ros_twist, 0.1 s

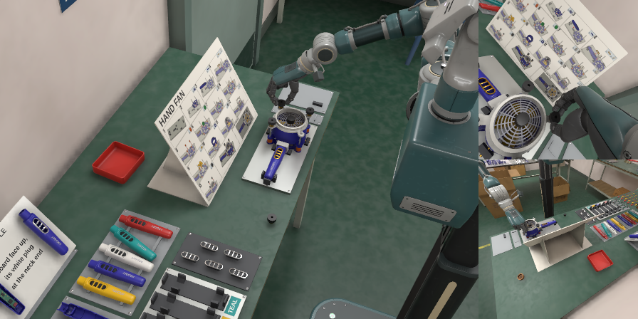R 468 -409 856, 0 0 -100, 96 28 0, 18, tips 14 31 124, 24 64 125, 7 63 125, -10 42 56, -22 42 51. Base. Camera 181 906 1963, 21 -66 -72, -94 -35 5

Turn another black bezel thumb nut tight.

twist: {linear: {x: -0.003, y: 0.004, z: 0.006}, angular: {x: 0.01, y: 0.01, z: -0.79}}
gripper: {position: 0.003}
thumb: {thumb_x: 0.000, thumb_y: 0.000, thumb_z: 0.000}
index: {index_x: 0.000, index_y: 0.000, index_z: 0.000}
middle: {middle_x: 0.000, middle_y: 0.000, middle_z: 0.000}
ring: {ring_x: 0.000, ring_y: 0.000, ring_z: 0.000}
little: {little_x: 0.000, little_y: 0.000, little_z: 0.000}
cmd_vel: {linear: {x: 0.000, y: 0.000}, angular: {z: 0.00}}
